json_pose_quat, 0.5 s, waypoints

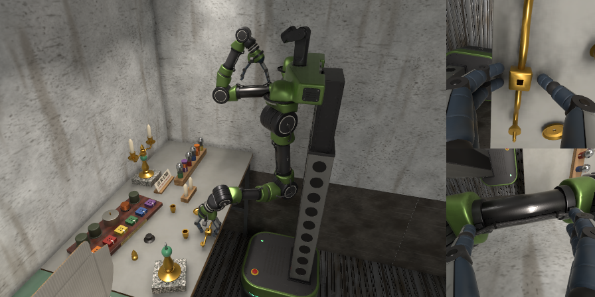R 269 -208 1389, 0 0 -100, 100 0 0, 126, tips 0 -75 146, 12 74 147, -12 74 147. L 348 407 817, 0 0 -100, 100 6 0, 46, tips 0 32 145, 12 -31 146, -12 -31 147. Base. Camera -22 1383 1854, 25 -83 -49, -96 -28 -1
{"right": {"position": [0.269, -0.208, 1.389], "rotation": [0.000, -0.707, -0.707, 0.001], "gripper": 0.126, "thumb": [0.000, -0.075, 0.146], "index": [0.012, 0.074, 0.147], "middle": [-0.012, 0.074, 0.147]}, "left": {"position": [0.348, 0.407, 0.817], "rotation": [0.002, -0.684, -0.730, -0.001], "gripper": 0.046, "thumb": [0.000, 0.032, 0.145], "index": [0.012, -0.031, 0.146], "middle": [-0.012, -0.031, 0.147]}, "base": [0.000, 0.000, 0.000]}

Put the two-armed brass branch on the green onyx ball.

{"right": {"rotation": [0.001, -0.707, -0.707, 0.000]}, "left": {"position": [0.348, 0.408, 0.817], "gripper": 0.010, "thumb": [0.000, 0.004, 0.138], "index": [0.012, -0.007, 0.141], "middle": [-0.012, -0.007, 0.141]}}
